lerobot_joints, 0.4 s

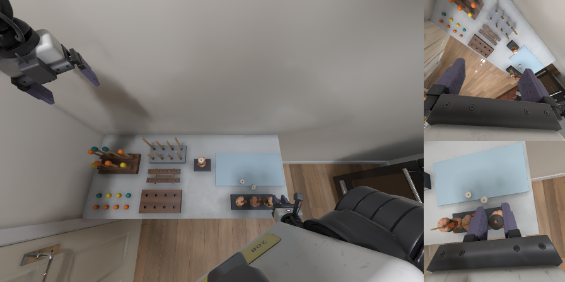R joints -54 45 -40 133 -57 -75 -74, 63 -284 202, 58 -34 -74, -50 -87 0, 27. L joints 107 26 -92 79 -76 98 -127, 593 134 637, 0 0 -100, 0 -100 0, 94. Torso joints 742. Base. Head -30 69. Camera 208 -28 926, 31 -18 -93, -50 -86 0
{"right_j1.pos": -53.9, "right_j2.pos": 45.1, "right_j3.pos": -40.4, "right_j4.pos": 133.0, "right_j5.pos": -56.7, "right_j6.pos": -75.2, "right_j7.pos": -74.4, "right_grip.pos": 29, "left_j1.pos": 106.5, "left_j2.pos": 26.3, "left_j3.pos": -92.3, "left_j4.pos": 78.8, "left_j5.pos": -76.4, "left_j6.pos": 97.7, "left_j7.pos": -126.9, "left_grip.pos": 100, "t1.pos": 742.4, "forward.pos": 0.0, "left.pos": 0.0, "turn_left.pos": 0.0, "pan.pos": -30.1, "tilt.pos": 68.7}

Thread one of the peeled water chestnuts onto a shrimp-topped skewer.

{"right_j1.pos": -52.0, "right_j2.pos": 43.4, "right_j3.pos": -40.7, "right_j4.pos": 128.3, "right_j5.pos": -56.7, "right_j6.pos": -72.9, "right_j7.pos": -72.8, "right_grip.pos": 27, "left_j1.pos": 106.5, "left_j2.pos": 26.3, "left_j3.pos": -92.3, "left_j4.pos": 78.8, "left_j5.pos": -76.4, "left_j6.pos": 97.8, "left_j7.pos": -126.9, "left_grip.pos": 100, "t1.pos": 742.4, "forward.pos": -0.2, "left.pos": 0.1, "turn_left.pos": 0.0, "pan.pos": -30.1, "tilt.pos": 68.7}
